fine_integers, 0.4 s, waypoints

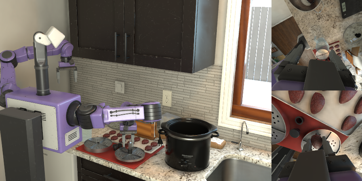R 415 -269 974, 0 0 -100, 51 -86 0, 38. L 480 202 1276, 0 0 -100, 77 -64 0, 94. Base. Camera -1100 -1089 1780, 86 44 -27, 46 -89 1
41461,-26854,97404,-30250,-8340,13,3797,48048,20231,127642,-28453,-13262,9,9400,0,0,0

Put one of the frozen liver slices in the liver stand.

41764,-26789,95346,-29827,-9726,46,5297,48053,20228,127640,-28451,-13264,9,9400,-1,0,8
